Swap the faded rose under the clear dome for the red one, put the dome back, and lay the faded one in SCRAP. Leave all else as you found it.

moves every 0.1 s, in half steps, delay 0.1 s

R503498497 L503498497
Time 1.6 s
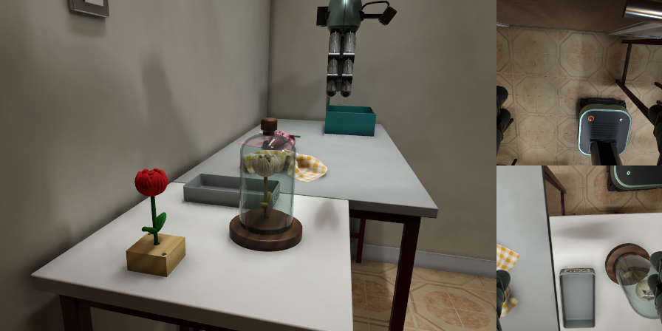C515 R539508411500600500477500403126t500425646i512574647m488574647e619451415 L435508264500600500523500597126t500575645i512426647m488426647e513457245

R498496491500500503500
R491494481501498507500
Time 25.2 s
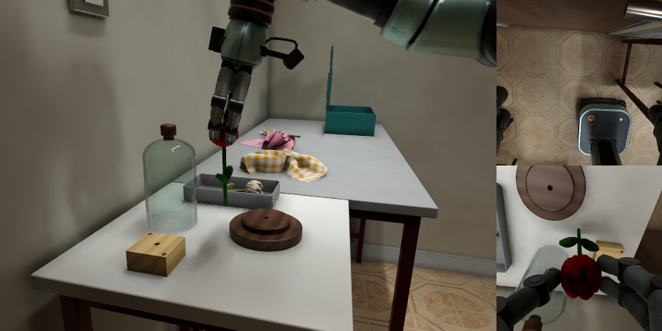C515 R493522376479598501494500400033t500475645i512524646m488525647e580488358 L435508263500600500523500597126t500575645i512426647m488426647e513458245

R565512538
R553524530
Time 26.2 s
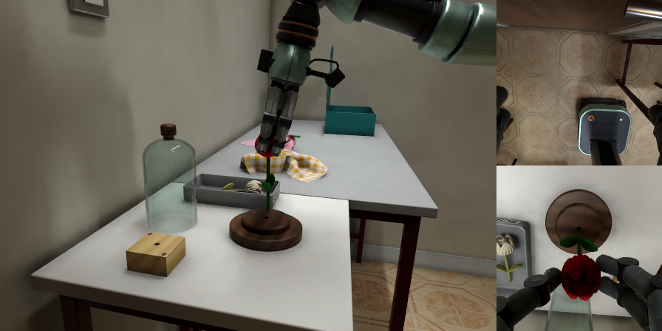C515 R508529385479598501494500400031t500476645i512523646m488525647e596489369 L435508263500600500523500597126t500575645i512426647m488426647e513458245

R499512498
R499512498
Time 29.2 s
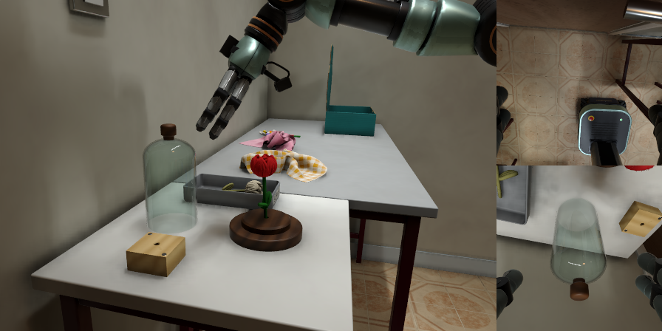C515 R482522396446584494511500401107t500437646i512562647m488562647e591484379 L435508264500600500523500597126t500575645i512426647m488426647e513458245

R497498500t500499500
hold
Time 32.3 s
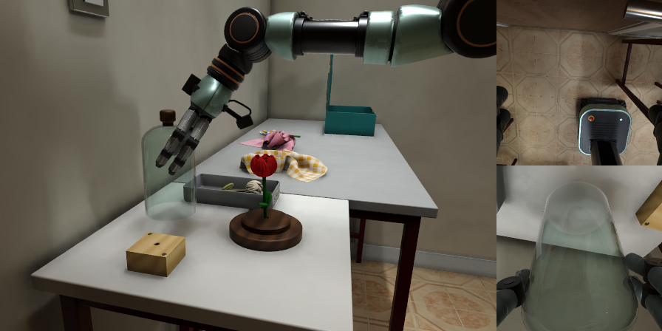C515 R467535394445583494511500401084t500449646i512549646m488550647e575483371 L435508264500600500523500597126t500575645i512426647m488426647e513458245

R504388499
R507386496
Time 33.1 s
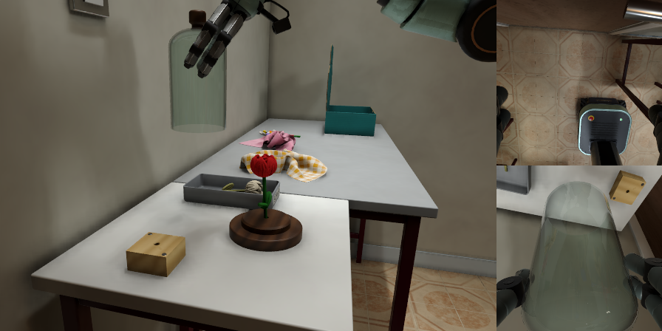C515 R483499391444583498504501400084t500449646i512549646m488550647e585483380 L435508264500600500523500597126t500575645i512426647m488426647e513458245

R611500475499512498500
R598520478499512498500
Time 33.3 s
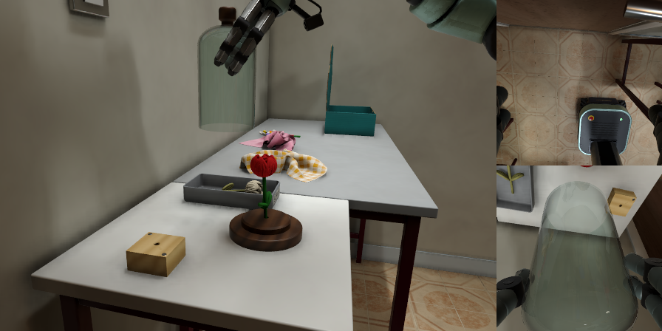C515 R495498388444583500500500400084t500449646i512549646m488550647e597483384 L435508264500600500523500597126t500575645i512426647m488426647e513458245

R582540481499510498500
R550562488
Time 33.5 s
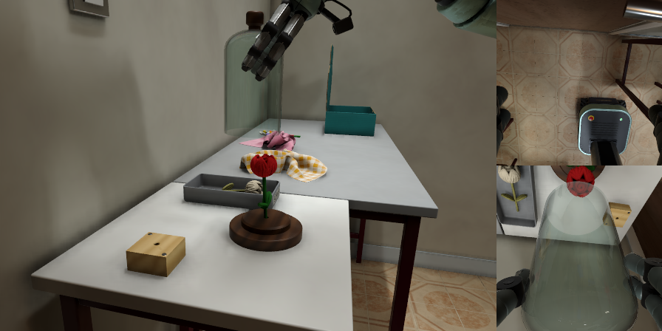C515 R504501386445583503495500400084t500449646i512549646m488550647e608482387 L435508264500600500523500597126t500575645i512426647m488426647e513457245

R520576493
R505584496
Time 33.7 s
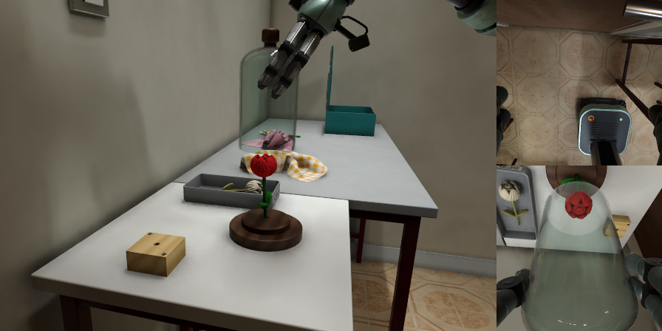C515 R508508385445583503494500400084t500449646i512549646m488550647e616481387 L436508264500600500523500597126t500575645i512426647m488426647e513457245

R500582497
R502582499
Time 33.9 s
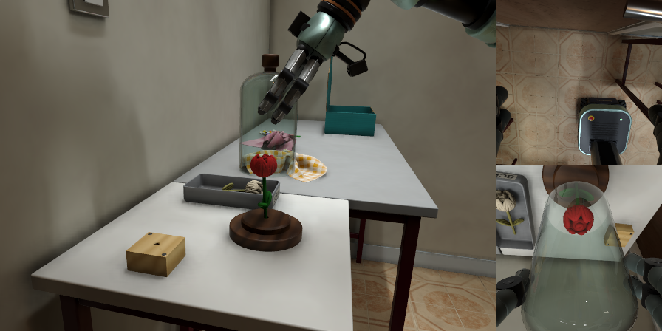C515 R508517385445583503494500400084t500449646i512549646m488550647e618484381 L435508264500600500523500597126t500575645i512426647m488426647e513457245

R503574500
R504560499
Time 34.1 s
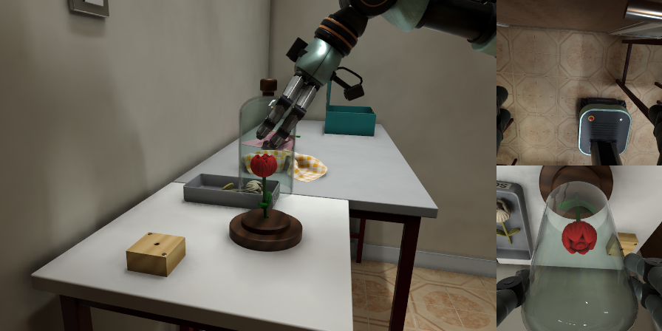C515 R508526385445583503494500400084t500449646i512549646m488550647e619486377 L435508264500600500523500597126t500575645i512426647m488426647e513457245

R504538499
R503516497
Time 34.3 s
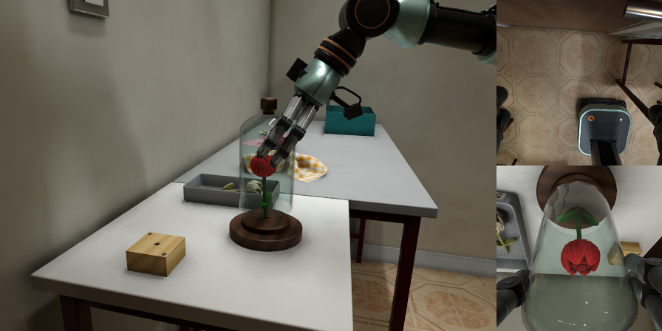C515 R508532385445583503494500400084t500449646i512549646m488550647e620487373 L435508264500600500523500597126t500575645i512426647m488426647e513457245

R502504499
hold
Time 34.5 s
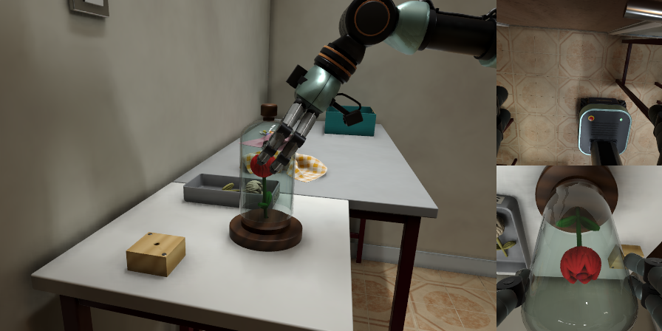C515 R508533385445583503494500400084t500449646i512549646m488550647e620487372 L435508264500600500523500597126t500575645i512426647m488426647e513457245

hold
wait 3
R502494499
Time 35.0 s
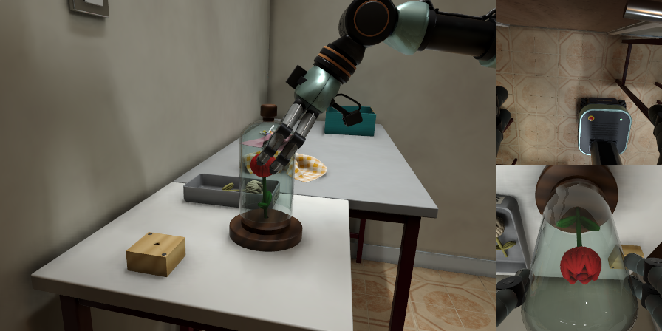C515 R508533385445583503494500400084t500449646i512549646m488550647e620487372 L435508264500600500523500597126t500575645i512426647m488426647e513457245

hold
hold
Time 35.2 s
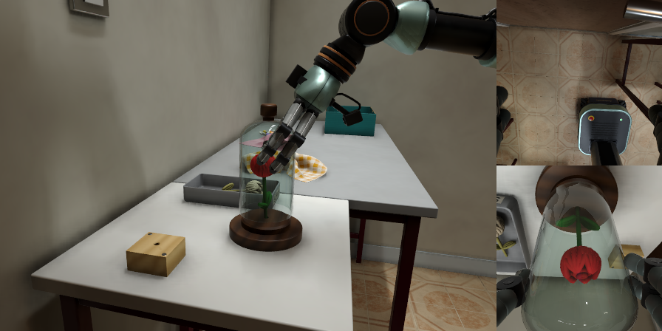C515 R508533385445583503494500400084t500449646i512549646m488550647e620487372 L435508264500600500523500597126t500575645i512426647m488426647e513457245

hold
R503500497
R503506497
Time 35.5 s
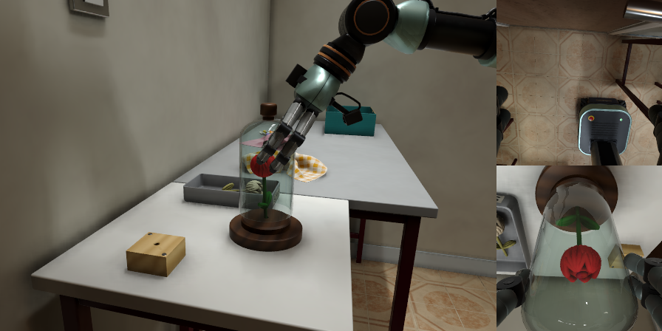C515 R508533385445583503494500400084t500449646i512549646m488550647e620487372 L435508264500600500523500597126t500575645i512426647m488426647e513457245

R504510499
R504510499
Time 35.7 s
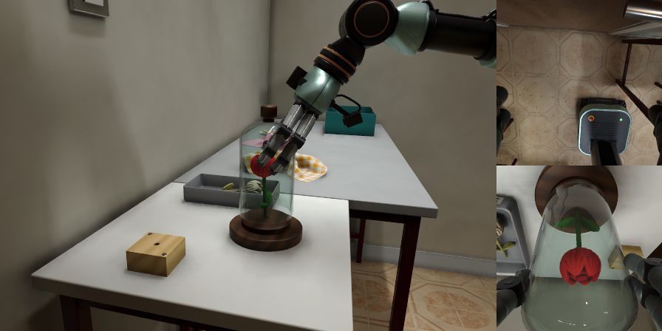C515 R508534385445583503494500400084t500449646i512549646m488550647e620488372 L435508264500600500523500597126t500575645i512426647m488426647e513457245

R503508497
R502508499
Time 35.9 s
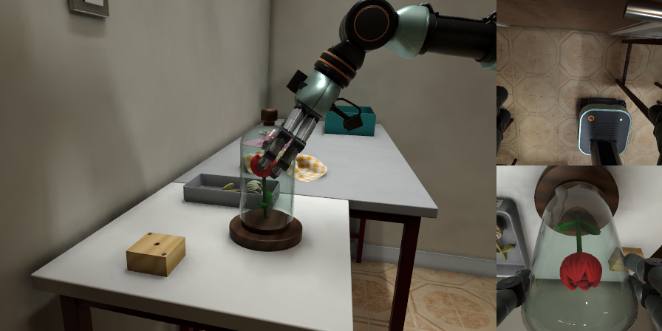C515 R509535385445583503494500400084t500449646i512549646m488550647e620488372 L435508264500600500523500597126t500575645i512426647m488426647e513457245

R502508499
R502510499
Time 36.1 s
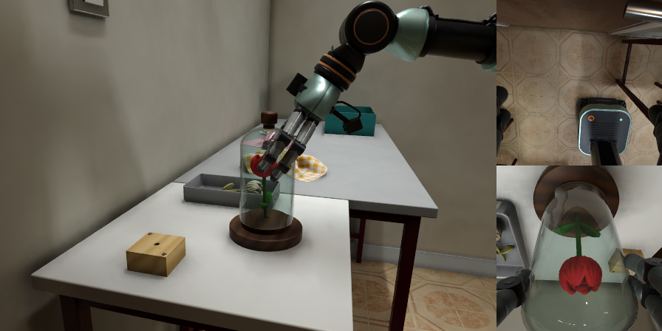C515 R509536385445583503494500400084t500449646i512549646m488550647e620488371 L435508264500600500523500597126t500575645i512426647m488426647e513457245

R502510499
R503508500
